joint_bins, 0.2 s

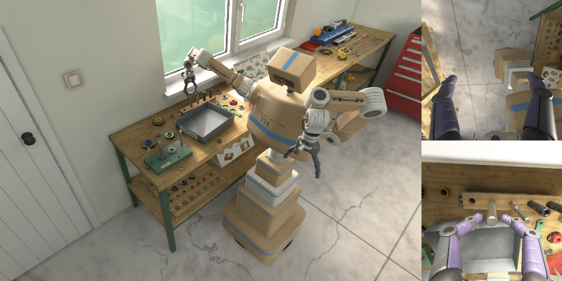R joints 143 51 82 75 62 37 -48, 78 -735 140, -1 0 -100, -100 0 1, 34, tips 0 -25 146, 0 25 147. L joints 165 23 -134 98 -84 61 -129, 329 281 366, 0 0 -100, 0 -100 0, 126, tips 0 75 146, 0 -74 147. Torso joints 451. Base. Camera 1102 569 1151, -51 -55 -66, -73 68 0

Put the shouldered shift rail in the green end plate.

128 128 128 128 128 128 128 62 128 132 128 128 124 128 128 128 128 128 128 128 128 255 128 128 128 128 128 128 128 128 128 128
